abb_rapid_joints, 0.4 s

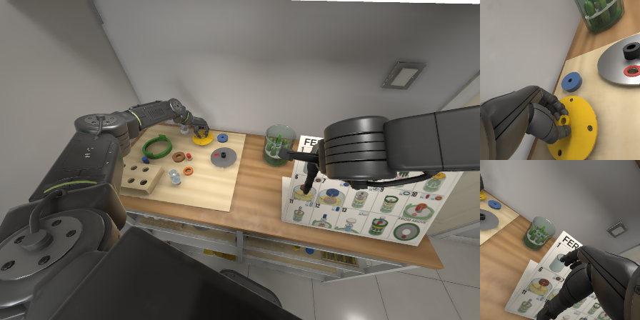R joints 135 23 -116 133 -101 68 -70, 402 -29 1106, 0 0 -100, 100 0 0, 81, tips 13 -10 103, 18 89 104, 3 90 105, -11 90 102, -24 88 86. L joints 76 56 -97 50 128 -44 -55, 609 452 895, 0 0 -100, -86 51 0, 14, tips 12 -24 104, 21 -50 106, 5 -51 105, -8 -35 48, -18 -35 44. Torso joints 756. Base. Head 24 49. Camera 124 33 1423, 59 26 -76, 41 -91 0
T_ROB_R: MoveAbsJ [135.0,22.5,-116.4,132.6,-100.6,68.0,-69.5], vmax, fine, tool0;
T_ROB_R: g_MoveTo 80.6;
T_ROB_R: Set_thumb [12.5,-10.4,103.3];
T_ROB_R: Set_index [17.7,89.0,104.3];
T_ROB_R: Set_middle [3.3,89.6,105.3];
T_ROB_R: Set_ring [-10.5,89.9,102.2];
T_ROB_R: Set_little [-23.7,87.9,85.7];
T_ROB_L: MoveAbsJ [76.2,56.2,-97.4,49.8,128.1,-44.1,-55.5], vmax, fine, tool0;
T_ROB_L: g_MoveTo 13.7;
T_ROB_L: Set_thumb [12.2,-24.4,104.1];
T_ROB_L: Set_index [20.9,-50.2,105.8];
T_ROB_L: Set_middle [5.2,-51.1,105.1];
T_ROB_L: Set_ring [-8.1,-35.2,48.2];
T_ROB_L: Set_little [-18.1,-34.8,43.6];
Set_torso [756.3];
Set_base [0.0,0.0,0.0];
Set_head [24.0,49.3];

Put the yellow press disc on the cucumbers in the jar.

T_ROB_R: MoveAbsJ [135.1,22.6,-116.3,132.7,-100.6,68.0,-69.5], vmax, fine, tool0;
T_ROB_L: MoveAbsJ [85.5,59.2,-104.0,58.6,124.6,-44.2,-46.9], vmax, fine, tool0;
T_ROB_L: g_MoveTo 0.4;
T_ROB_L: Set_thumb [15.2,-44.4,97.1];
T_ROB_L: Set_index [18.2,-38.9,101.7];
T_ROB_L: Set_middle [4.9,-42.8,101.6];
T_ROB_L: Set_ring [-9.0,-36.4,46.9];
T_ROB_L: Set_little [-17.8,-34.8,43.8];
Set_base [0.0,0.1,0.0];
